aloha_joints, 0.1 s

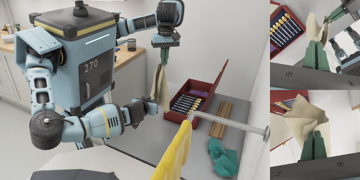R joints 71 40 -84 105 128 -32 -69, 392 12 208, -7 94 -34, -100 -8 -1, 2. L joints 113 22 -81 96 105 -103 -156, 416 67 400, -1 0 -100, -79 -61 0, 2. Torso joints 511. Base. Camera 747 -718 750, -45 73 -50, 86 51 -2
[1.967, 0.383, -1.406, 1.672, 1.827, -1.801, -2.717, 0.02, 1.234, 0.706, -1.461, 1.830, 2.230, -0.560, -1.211, 0.02, 0.511, 0.000, 0.000, 0.000]

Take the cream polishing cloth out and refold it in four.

[1.968, 0.383, -1.407, 1.672, 1.827, -1.800, -2.700, 0.00, 1.233, 0.711, -1.461, 1.835, 2.230, -0.559, -1.211, 0.01, 0.511, 0.000, 0.000, 0.000]
